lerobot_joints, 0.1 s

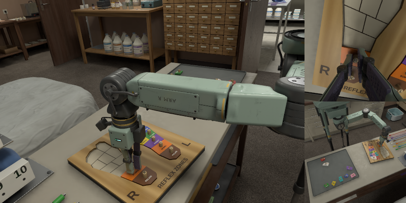R joints -91 99 90 91 81 90 -6, 613 393 45, 0 0 -100, 10 -99 0, 10. Torso joints 570. Base. Camera 313 778 503, 43 -77 -47, -89 -46 -7
{"j1.pos": -91.3, "j2.pos": 99.4, "j3.pos": 90.2, "j4.pos": 91.1, "j5.pos": 80.7, "j6.pos": 89.6, "j7.pos": -5.7, "grip.pos": 8, "t1.pos": 570.1, "forward.pos": 0.0, "left.pos": 0.0, "turn_left.pos": 0.0}

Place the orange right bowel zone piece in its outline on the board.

{"j1.pos": -91.3, "j2.pos": 99.5, "j3.pos": 90.1, "j4.pos": 91.1, "j5.pos": 80.7, "j6.pos": 89.6, "j7.pos": -5.7, "grip.pos": 21, "t1.pos": 570.1, "forward.pos": -0.1, "left.pos": -0.1, "turn_left.pos": 0.0}
